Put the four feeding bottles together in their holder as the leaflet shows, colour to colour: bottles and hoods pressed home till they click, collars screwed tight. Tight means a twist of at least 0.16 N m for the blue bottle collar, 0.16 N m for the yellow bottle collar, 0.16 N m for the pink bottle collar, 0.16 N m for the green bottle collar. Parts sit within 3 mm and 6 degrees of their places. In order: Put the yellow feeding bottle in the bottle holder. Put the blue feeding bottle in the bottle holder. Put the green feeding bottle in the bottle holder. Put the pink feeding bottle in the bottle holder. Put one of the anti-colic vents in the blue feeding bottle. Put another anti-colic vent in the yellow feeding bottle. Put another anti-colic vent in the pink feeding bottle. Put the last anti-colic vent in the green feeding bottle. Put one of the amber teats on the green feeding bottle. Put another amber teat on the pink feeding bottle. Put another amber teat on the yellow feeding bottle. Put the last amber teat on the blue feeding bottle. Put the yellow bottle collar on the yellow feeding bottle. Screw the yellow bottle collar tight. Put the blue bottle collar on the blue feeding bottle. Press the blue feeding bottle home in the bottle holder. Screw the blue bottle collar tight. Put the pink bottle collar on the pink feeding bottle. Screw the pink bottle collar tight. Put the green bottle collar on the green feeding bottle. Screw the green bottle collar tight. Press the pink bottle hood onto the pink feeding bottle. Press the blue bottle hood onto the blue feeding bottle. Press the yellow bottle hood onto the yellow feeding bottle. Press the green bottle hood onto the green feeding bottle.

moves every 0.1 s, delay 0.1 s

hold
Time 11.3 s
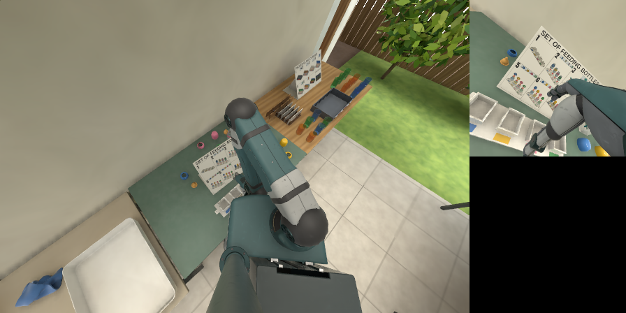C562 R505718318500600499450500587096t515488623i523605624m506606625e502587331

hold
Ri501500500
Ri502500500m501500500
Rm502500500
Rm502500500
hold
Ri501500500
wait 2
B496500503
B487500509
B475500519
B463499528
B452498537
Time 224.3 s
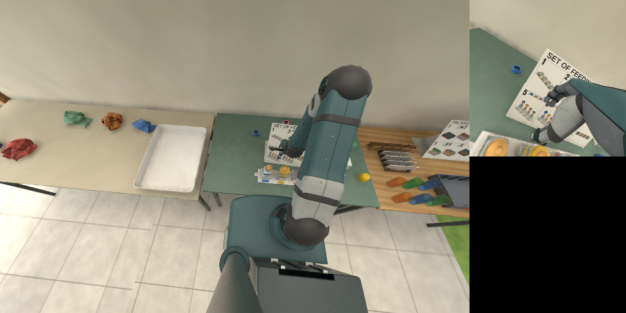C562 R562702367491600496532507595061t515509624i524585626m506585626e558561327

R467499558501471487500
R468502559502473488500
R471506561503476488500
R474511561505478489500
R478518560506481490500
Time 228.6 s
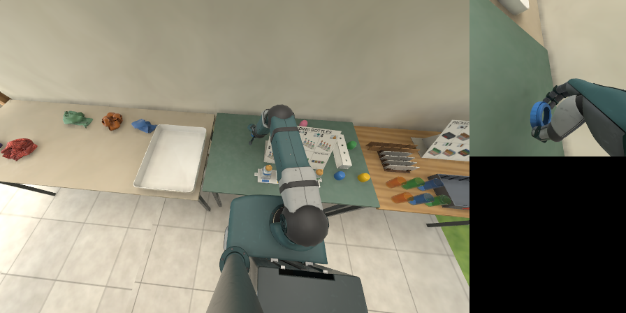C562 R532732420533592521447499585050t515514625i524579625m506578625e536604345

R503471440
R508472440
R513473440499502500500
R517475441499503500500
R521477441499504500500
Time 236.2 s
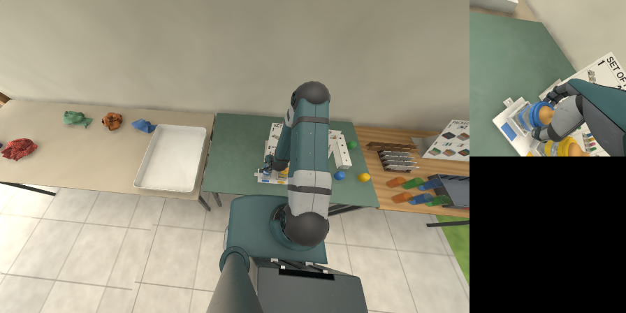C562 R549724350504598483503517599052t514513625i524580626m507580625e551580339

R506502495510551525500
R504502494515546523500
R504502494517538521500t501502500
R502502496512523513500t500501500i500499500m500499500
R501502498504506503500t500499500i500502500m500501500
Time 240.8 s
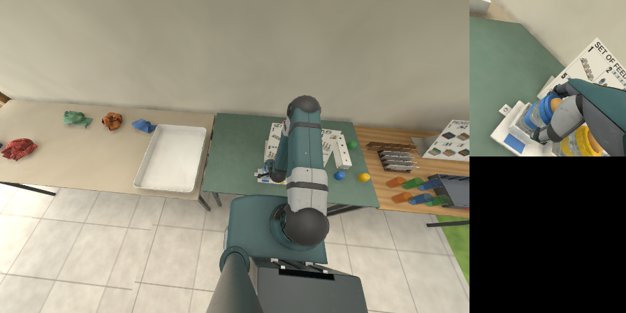C562 R550733349500600500512500599056t515510625i524583626m507580626e553596344

Rt500504500i500495500m500500499
R500500499t500504500i500495500
Rt500499500i500494500
Rt500505499i499496499m500496499
Rt501521496i499490498m499489498
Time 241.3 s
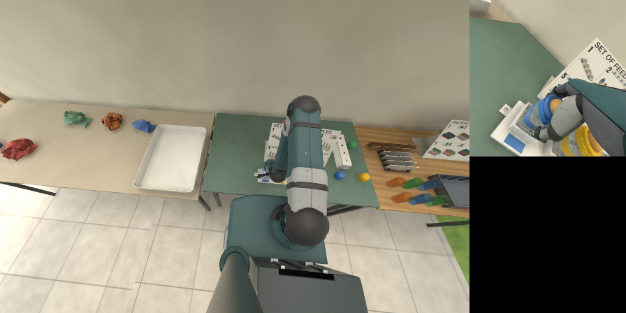C562 R550733349500600500512500599050t515513625i524577626m507579625e553596344

R500503500t503535491i498484496m499484496
R500507500t503538489i498482496m499483495
R500509500t504538489i498480496m499481495
R500510499
R500510499t504537489
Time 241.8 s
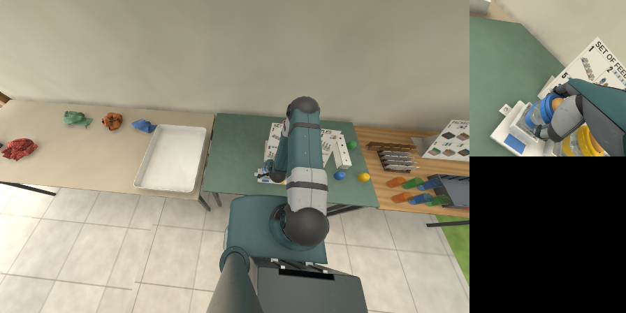C562 R550734350500600501512499599045t515517624i524577625m506578625e553597345

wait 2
R500507499t502519497i499489499m500490498
R500504499t501500500i500499500m500499500
R500501499t500498500i500502500m500502500
R500499499t500496500i500504500m500504500
R500497499t500489500i500510500m500510500
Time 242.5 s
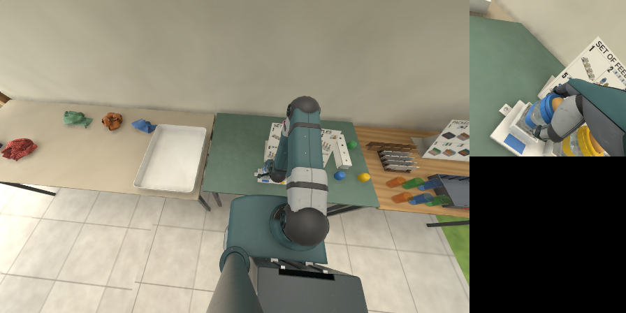C562 R550734350500600500512500599049t515515624i524579626m506580625e553596344

R500497499t500484500i500517499m500517500
R500497500t500488500i500511499m500511500
Ri500504500m500504500
R500499500t500499500
hold
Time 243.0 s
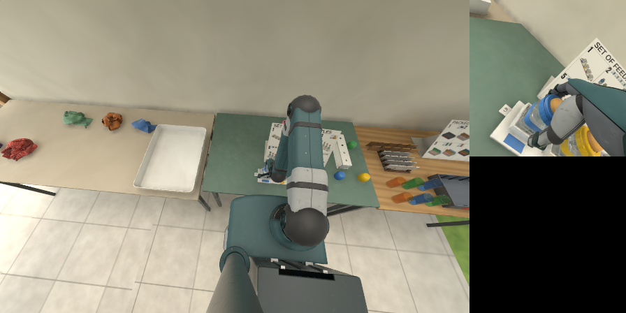C562 R550733349500600500512500599079t515500624i524594625m506595625e553595344

hold
hold
R499487500499496498500
R499474501497491494500
R498470501496483489500
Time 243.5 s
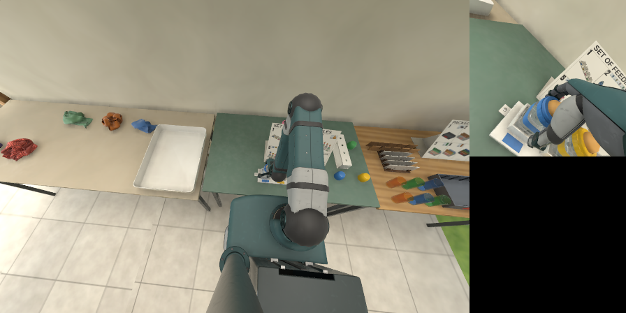C562 R550729349502600499508501600079t515500624i524593626m506594625e553593343

R497474500495476485500t501506500i500496500m500495500
R496479500496473483500
R496482499497472483500i500496500m500495500
R496484498499472483500t500503501i499500500m500499500
R497485498501472483500t500509500i500497500m500496499
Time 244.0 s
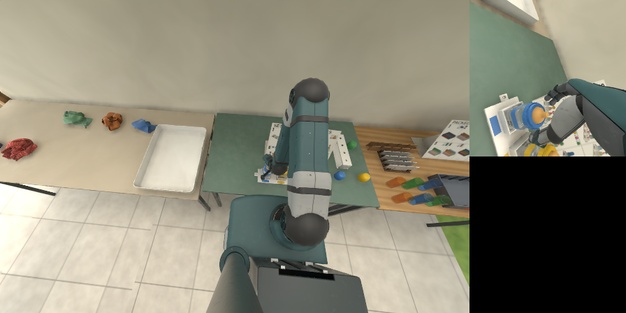C562 R549717349531595501465511593068t515505624i524589626m506589625e548577338

R498488498502476485500t499500500i500498500m500499500
R498491498503481488500t500498500
R499495499502489493500
R500498500
hold
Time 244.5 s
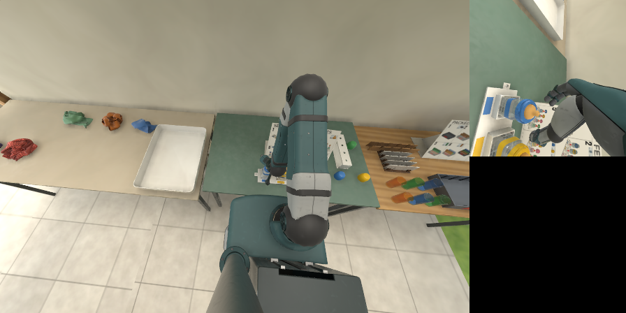C562 R549711349547586517439518577066t515507625i524588626m506588625e544573337

hold
R500508500t500502500m500499500
R500517500t500503500i500499500m500498500
R500522500t500502500i500499500m500499500
R500523500t500502500i500499500m500498500
R500521500t500499500m501500500
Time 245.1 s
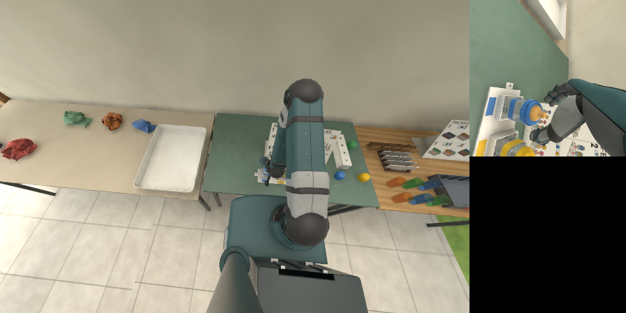C562 R549717349547586517440518578063t515508625i524587626m506586625e545579339

R500517500t500504500i500496500m500495500
R500510500m500495500
R500504500499502502500t500504500i500496500m500495500
R501500502494515510500t500504500i500496500m500495500
R503499504490531519500t500504500i500495500m500499500
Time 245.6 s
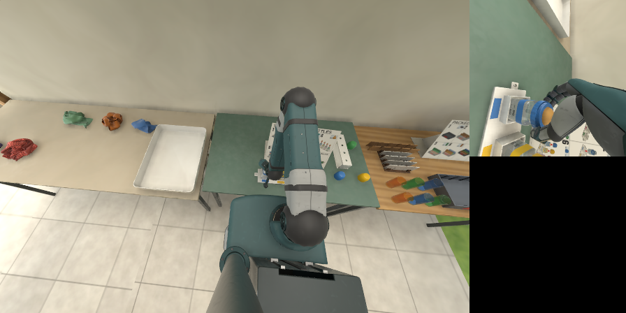C562 R549725349547587516440518578055t515512625i524583626m506581625e545587342

R505499504490542524500t500504500i500495500
R507499503492549526500t500501500i500499500m500498500
R507499502497552526500t501502500m500496500
R507499499502553525500m500496499
R507500497507552525500m500497499
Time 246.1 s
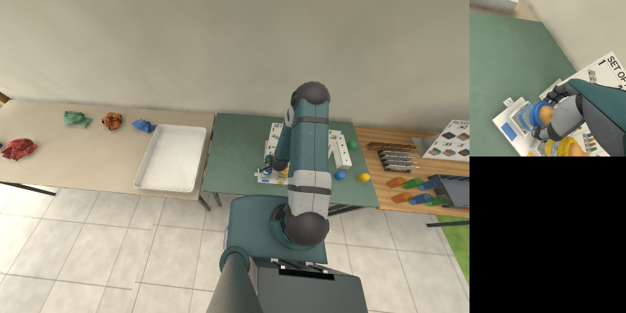C562 R549725350504598483503517598052t515514625i524581626m506581626e551580339

R506502495511551525500
R505502493515546523500
R504502492517538521500m500498500
R502503495512523513500t500501500m500499500
R500502498503506503500t500499500i500501500m500501500
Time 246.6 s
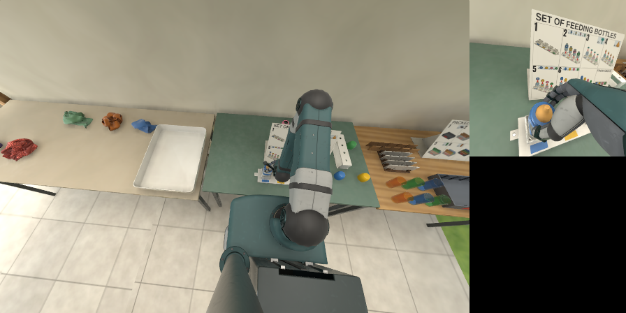C562 R550725349459589520572518567052t515514625i524581626m506581625e558590342

R498500502493486492500t500496500i500504500m500503500
R497498504485469483500
R496497506484458478500i500502500
R495497505487451476500i500499500
R494498503491448475500t500499500i500499500
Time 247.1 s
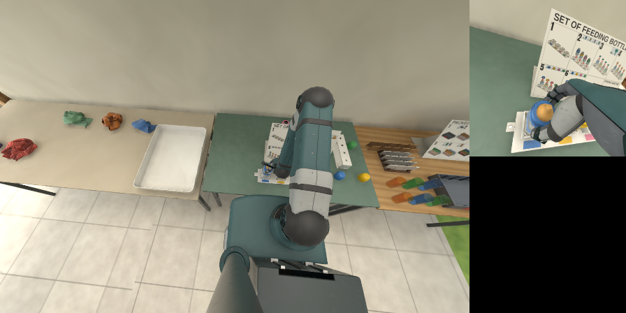C562 R550725349472596498551517585058t515511625i524585626m506584625e556584340

R494499502495447475500
R493499500500448475500
R493500497505449474500
R494502495509454475500
R495502495511461477500t500504500i500496500m500495500
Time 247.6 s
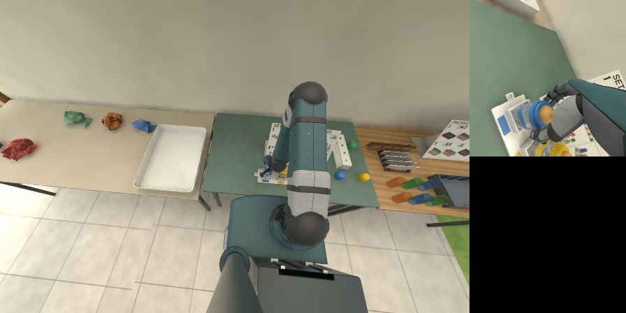C562 R549724349529596492468517593059t515510625i524584626m506584625e548581340

R497501497508477486500
R500501499503494496500t500504500i500496500m500495500
R502501502495514509500t500504500i500501500m500501500
R503500504490531519500t500504500
R505499504490543525500t501502500i500498500m500498500
